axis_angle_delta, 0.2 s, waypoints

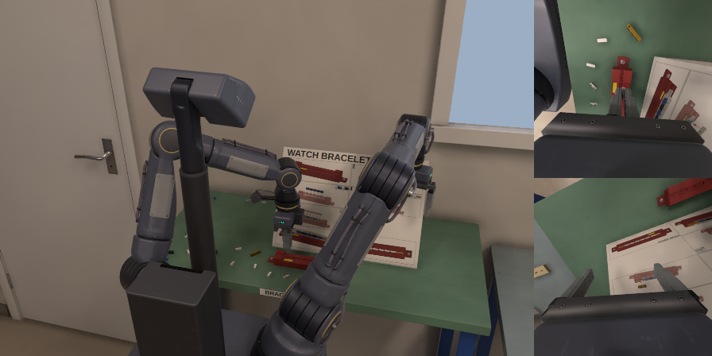R 440 -379 181, 0 0 -100, 26 97 0, 110. L 352 -74 65, 0 0 -100, 100 1 0, 5. Base. Camera -766 -379 887, 84 27 -47, 29 -96 -3

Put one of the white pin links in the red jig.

right position: 0.0 0.0 0.0
left position: -0.3 -0.5 -0.6; rotation: -0.16 0.21 -0.96 0.5; gripper: 0.0
base: 0.0 0.0 0.0
